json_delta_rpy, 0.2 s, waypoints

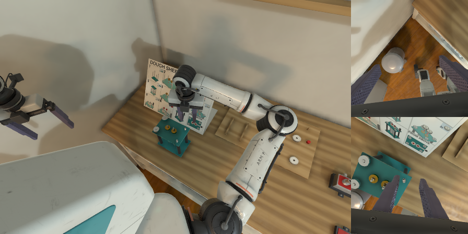R 445 -295 231, 4 -2 -100, -50 -87 -1, 43. L 509 222 348, 0 0 -100, 0 -100 0, 128. Base. Camera 44 -180 890, 54 -8 -84, -30 -95 -10

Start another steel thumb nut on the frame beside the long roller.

{"right": {"position": {"x": -2.5, "y": -50.3, "z": -9.8}, "rotation": {"roll": -0.8, "pitch": -0.8, "yaw": -3.0}}, "left": {"position": {"x": -0.4, "y": 0.9, "z": 0.0}, "rotation": {"roll": 0.1, "pitch": 0.0, "yaw": 0.0}}, "base": {"forward": -0.4, "left": 0.1, "turn_left": 0.0}}
